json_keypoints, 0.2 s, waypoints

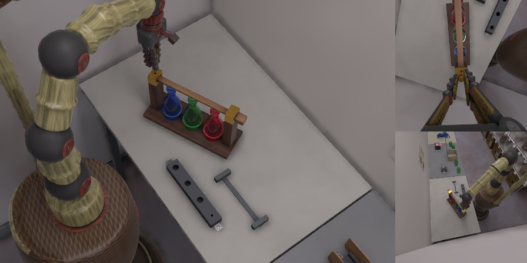R 388 349 288, -2 -1 -100, -76 -65 2, 14. Base. Camera 147 -719 1756, 17 46 -87, 94 -33 1
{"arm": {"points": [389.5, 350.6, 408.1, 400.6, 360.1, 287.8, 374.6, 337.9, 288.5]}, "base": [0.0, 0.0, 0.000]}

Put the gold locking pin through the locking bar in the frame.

{"arm": {"points": [389.7, 349.5, 405.9, 398.7, 357.3, 285.7, 377.4, 339.0, 286.2]}, "base": [0.0, 0.2, 0.000]}
